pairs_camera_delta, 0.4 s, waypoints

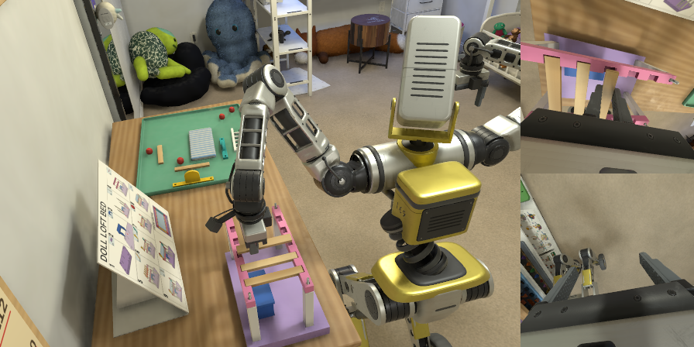R 679 -229 1380, 8 80 60, 97 -19 13, 110. L -18 169 971, 3 69 72, -24 -70 67, 19. Base. Camera 913, -8 -80 -60

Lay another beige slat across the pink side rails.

R: position x=+0 y=+0 z=+0 | L: position x=+1 y=+7 z=+5 grip=-19 | base forward=+1 left=+0 turn_left=+0.0
